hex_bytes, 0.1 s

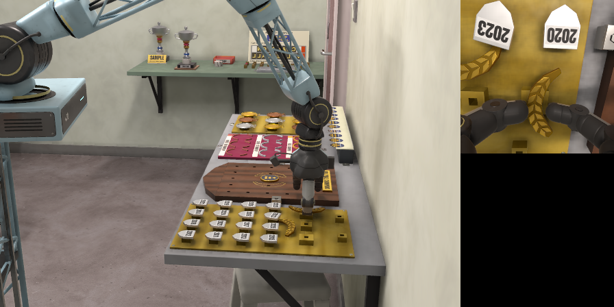R 205 627 1468, 0 100 4, 12 -4 99, 19, tips 0 -23 158, 30 124 157, 0 20 160, -30 123 159. Base. Camera 651, 0 30 95, 100 0 0

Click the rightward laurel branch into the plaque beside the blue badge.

7FF7FE805800800800DF2800800800800800800800800800800800800800800800
